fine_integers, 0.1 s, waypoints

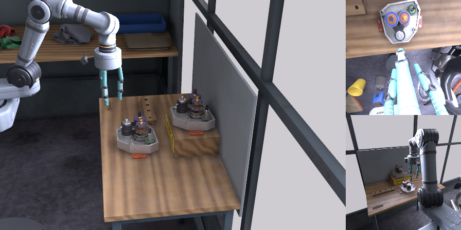R 540 -74 217, 0 0 -100, 60 -80 0, 60. Base. Camera 519 -1633 1020, 15 86 -49, 99 -16 2
54047,-7351,21738,29787,9969,-69,6036,0,0,0

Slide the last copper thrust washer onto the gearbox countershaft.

done
